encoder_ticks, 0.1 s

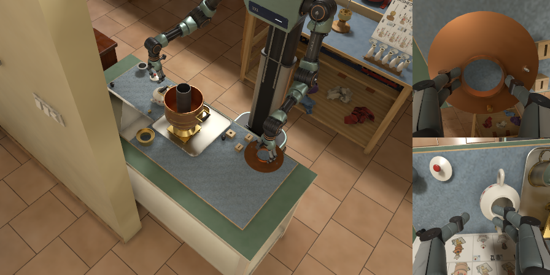R joints 18 25 67 23 -87 -99, 498 -435 150, 0 0 -100, 0 100 0, 40, tips 0 -29 145, 12 28 146, -12 27 146. L joints 13 10 69 10 -82 71, 479 321 88, 0 1 -100, -26 -96 -1, 76, tips 0 50 145, 12 -42 147, -12 -43 147. Torso joints 928. Base. Camera 1551 754 1664, -48 -37 -80, -64 77 4
2252,2329,2811,2314,1060,919,40,0,-29,145,12,28,146,-12,27,146,2193,2164,2834,2159,1118,2858,76,0,50,145,12,-42,147,-12,-43,147,928,0,0,2048

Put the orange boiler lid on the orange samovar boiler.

2251,2329,2811,2314,1060,919,40,0,-29,145,12,28,146,-12,28,146,2217,2169,2877,2162,1050,2863,61,0,22,142,12,-18,143,-12,-20,143,928,0,0,2048
